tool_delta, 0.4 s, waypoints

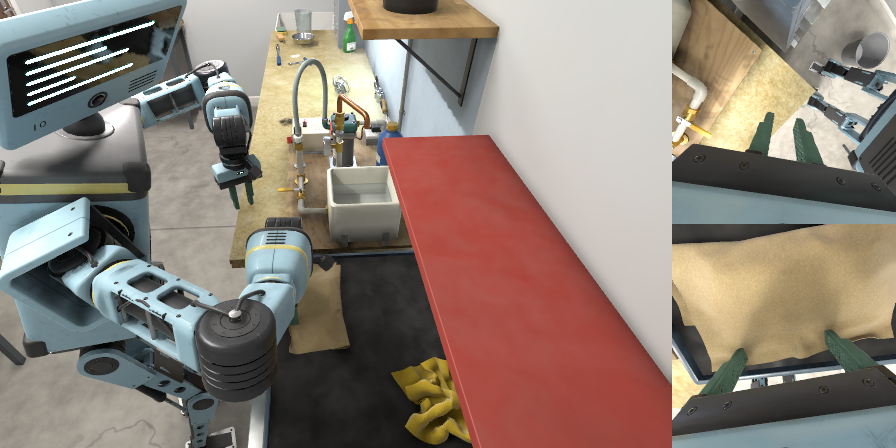R -101 733 552, 0 100 0, 16 0 -99, 108. L -245 646 805, 0 100 -1, -86 -1 -52, 28. Base. Camera 746, 0 67 74, 100 0 0

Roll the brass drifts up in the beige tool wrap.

R497500502500499500500 L500500500 B500500500
